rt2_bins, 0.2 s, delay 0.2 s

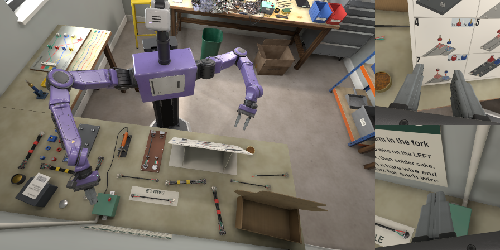R 655 -422 211, 77 6 -63, 8 -100 0, 0. L 422 371 179, 65 -46 -60, -58 -82 -1, 40. Base. Camera 804 -83 1057, -45 15 -88, 22 97 6

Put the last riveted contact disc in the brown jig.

0 114 159 117 129 127 157 255 128 128 128 128 128 128 146 128 128 128
